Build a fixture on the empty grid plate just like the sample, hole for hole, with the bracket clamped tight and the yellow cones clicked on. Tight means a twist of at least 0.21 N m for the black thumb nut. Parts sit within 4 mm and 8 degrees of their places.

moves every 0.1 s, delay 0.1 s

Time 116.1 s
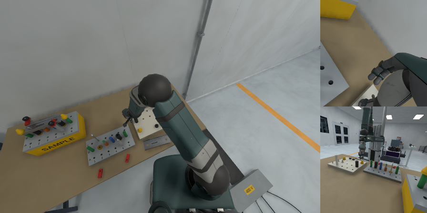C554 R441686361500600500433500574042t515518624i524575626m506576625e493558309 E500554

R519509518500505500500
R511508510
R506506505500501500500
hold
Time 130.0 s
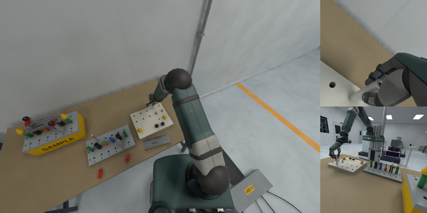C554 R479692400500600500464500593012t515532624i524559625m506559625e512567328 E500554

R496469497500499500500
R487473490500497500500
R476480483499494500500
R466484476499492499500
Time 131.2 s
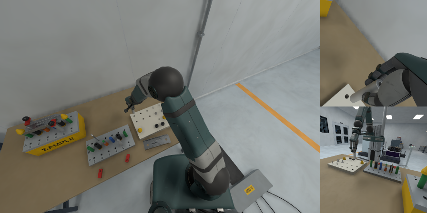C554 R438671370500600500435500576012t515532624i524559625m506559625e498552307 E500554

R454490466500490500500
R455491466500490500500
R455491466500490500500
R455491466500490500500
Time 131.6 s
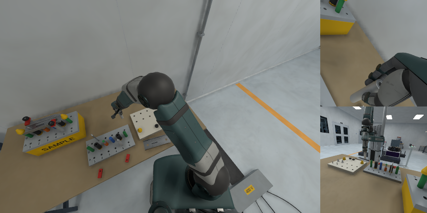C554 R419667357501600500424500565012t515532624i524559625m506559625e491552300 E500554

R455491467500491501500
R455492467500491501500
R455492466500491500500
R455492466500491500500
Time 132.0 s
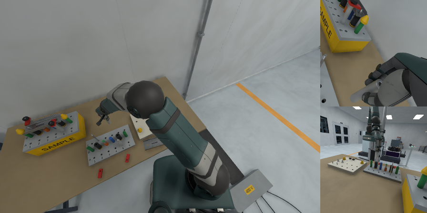C554 R401663343500600500416500554012t515532624i524559625m506559625e484554294 E500554

R455492466500491500500
R458494468500492501500
R462497471500493501500
R472502478500495500500
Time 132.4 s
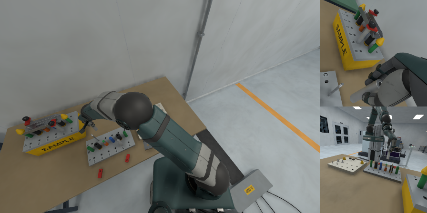C554 R383661330500600500410500543012t515532624i524559625m506559625e477560289 E500554

R483506486
R492507493500499501500
R497505497
hold
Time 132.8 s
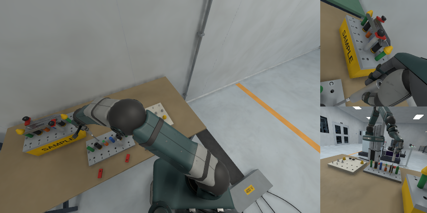C554 R378664327500600500409500541012t515532624i524559625m506559625e474563288 E500554

R500500499
hold
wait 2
R501501499501500502500
R502502497502499503500
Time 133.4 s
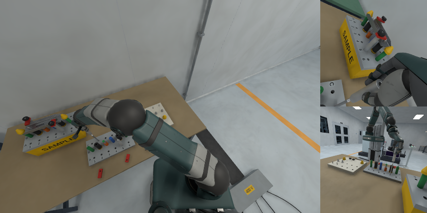C554 R378664326499600501409499541012t515532624i524559625m506559625e474563288 E500554

R502503497
R501503499
R501504500
R500503500
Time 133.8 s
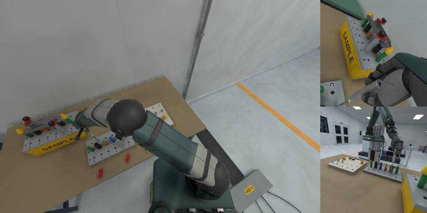C554 R378666326497600502408497540012t515532624i524559625m506559625e474563288 E500554

R500503500
R500503500
R501504500
R501504500
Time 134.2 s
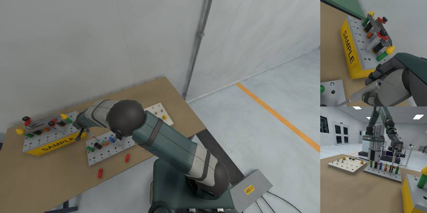C554 R378667326497600502408497540012t515532624i524559625m506559625e473563288 E500554

R501503500
R500501500
hold
hold
R501503500
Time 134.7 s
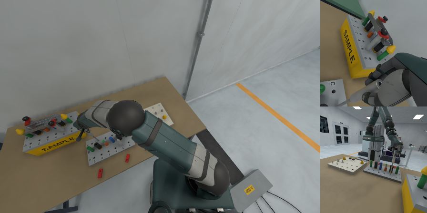C554 R378668326497600502408497540012t515532624i524559625m506559625e473564288 E500554

R501507500
R500510500
R500510500
R500511500
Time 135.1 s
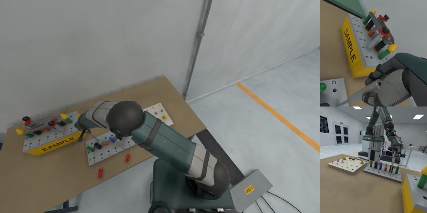C554 R378671326497600502408497540012t515532624i524559625m506559625e472566289 E500554

R500513500
R500515500
R500516500
R500518500
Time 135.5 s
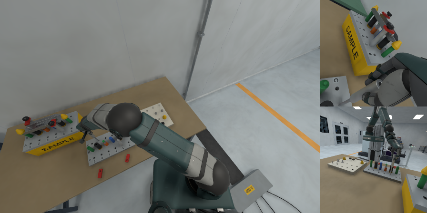C554 R378677326497600502408497540012t515532624i524559625m506559625e470570290 E500554

R500520500
R500521500
R501521500i498492497m500494497
R501521500
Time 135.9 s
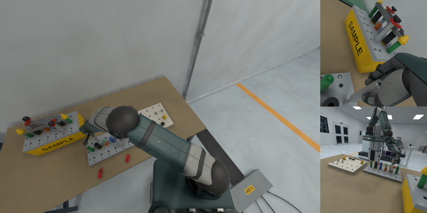C554 R378686326497600502408497540012t515532624i524559625m506559625e467576291 E500554

R500520500
R500518500
R501515500
R501510500
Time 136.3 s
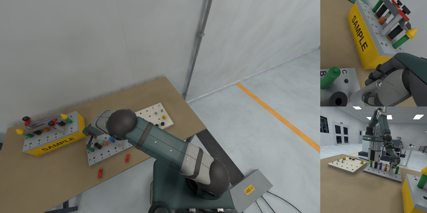C554 R378694326497600502408497540012t515531624i524558625m507559625e465581292 E500554

R500507500
R500504500
hold
hold
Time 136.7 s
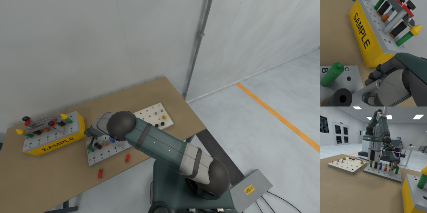C554 R378697326497600502408497540012t515531624i524558625m507558625e465583292 E500554

Rt501509497i499495498m500496498
Rt500503499i500498499m500499499
Rt500499500i500501500m500501500
Rt500497500i500503500m500503500
Rt500495500i500505500m500505500
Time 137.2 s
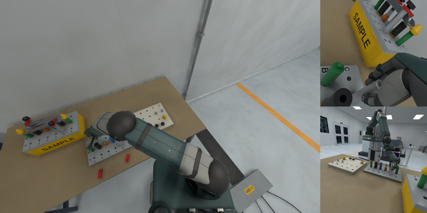C554 R378697326497600502408497540015t515530624i524560625m507560625e465583292 E500554

Rt500493500i500510500m500510500
Rt500497500i500507500m500507500
hold
R500498500
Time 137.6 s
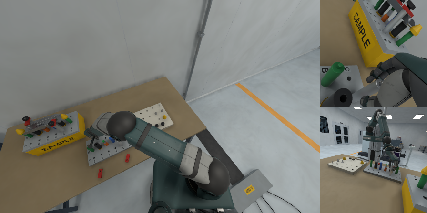C554 R378697326497600502408497540029t515524624i524568625m507569625e465583292 E500554

R500488500
R501476500
R501464500
R502458501
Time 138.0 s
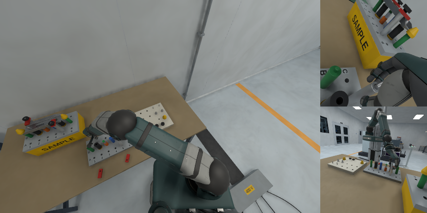C554 R379690326497600502408497540029t515525624i524569625m507569625e467576291 E500554

R509464505500501500500
R518476510500503500500
R532489517499505500500
R543498523499507499500
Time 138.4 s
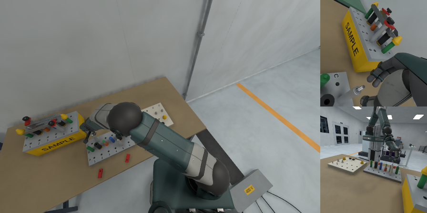C554 R384677329497600502410496542029t515525624i524569625m507569625e473565292 E500554

R548503527499508499500
R549505528500508499500
R550506528500509499500
R551506529500509499500
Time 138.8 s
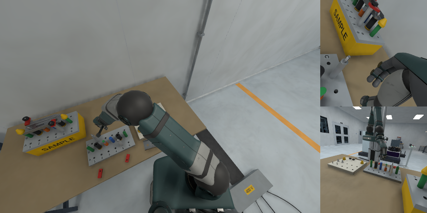C554 R404678340498600502415497553029t515525624i524569625m507569625e481559297 E500554

R551506529500510499500
R551507529500510500500
R550507529500510499500
R550507529499511499500
